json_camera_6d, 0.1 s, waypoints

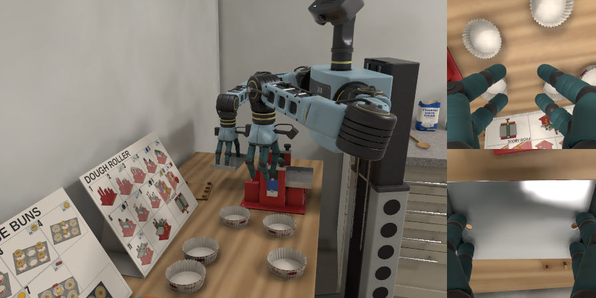R 18 38 1464, 1 94 33, -37 31 -88, 112, tips 18 -64 131, 19 64 132, -19 65 132, -19 -64 132. L 106 58 1011, 2 95 32, -47 29 -83, 31, tips 19 24 131, 19 -23 131, -19 -23 131, -19 24 131. Base. Camera 612, -2 -95 -32
{"right": {"position": [0.018, 0.038, 1.464], "rotation": [0.930, 0.112, -0.350, -0.368, 0.308, -0.878], "gripper": 0.112, "thumb": [0.018, -0.064, 0.131], "index": [0.019, 0.064, 0.132], "middle": [-0.019, 0.065, 0.132], "ring": [-0.019, -0.064, 0.132]}, "left": {"position": [0.106, 0.058, 1.011], "rotation": [0.881, 0.130, -0.456, -0.473, 0.290, -0.832], "gripper": 0.031, "thumb": [0.019, 0.024, 0.131], "index": [0.019, -0.023, 0.131], "middle": [-0.019, -0.023, 0.131], "ring": [-0.019, 0.024, 0.131]}, "base": [0.000, 0.000, 0.000]}

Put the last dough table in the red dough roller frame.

{"right": {"position": [0.054, 0.047, 1.391], "rotation": [0.944, 0.093, -0.316, -0.329, 0.308, -0.893], "gripper": 0.112, "thumb": [0.018, -0.072, 0.128], "index": [0.019, 0.075, 0.127], "middle": [-0.019, 0.075, 0.128], "ring": [-0.019, -0.072, 0.129]}, "left": {"position": [0.106, 0.058, 1.010], "rotation": [0.878, 0.136, -0.458, -0.478, 0.291, -0.829], "gripper": 0.032, "thumb": [0.019, 0.024, 0.131], "index": [0.019, -0.024, 0.131], "middle": [-0.019, -0.023, 0.131], "ring": [-0.019, 0.024, 0.132]}, "base": [0.000, 0.000, 0.001]}
